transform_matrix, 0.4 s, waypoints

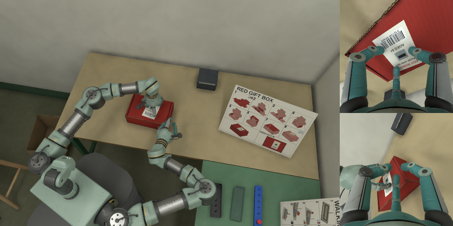R 579 -103 899, 90 28 -33, -31 -11 -95, 24, tips 0 -20 146, 18 10 147, -18 10 147. L 617 35 861, 3 1 -100, -21 98 1, 61, tips 0 39 146, 33 -19 147, -33 -19 147. Base. Camera 49 -450 2163, 40 26 -88, 56 -83 0
right matrix: 0.297 -0.306 0.904 0.579 -0.955 -0.113 0.276 -0.103 0.018 -0.945 -0.326 0.899; gripper: 0.024; thumb: 0.000 -0.020 0.146; index: 0.018 0.010 0.147; middle: -0.018 0.010 0.147
left matrix: -0.977 -0.211 0.025 0.617 -0.210 0.978 0.012 0.035 -0.027 0.006 -1.000 0.861; gripper: 0.061; thumb: 0.000 0.039 0.146; index: 0.033 -0.019 0.147; middle: -0.033 -0.019 0.147
base: 0.000 0.000 0.000

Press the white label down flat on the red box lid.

right matrix: 0.296 -0.299 0.907 0.579 -0.955 -0.108 0.276 -0.103 0.015 -0.948 -0.318 0.900; gripper: 0.025; index: 0.017 0.010 0.146
left matrix: -0.978 -0.204 0.032 0.617 -0.204 0.979 0.010 0.035 -0.033 0.003 -0.999 0.855; thumb: 0.000 0.038 0.147
base: 0.000 0.000 -0.001
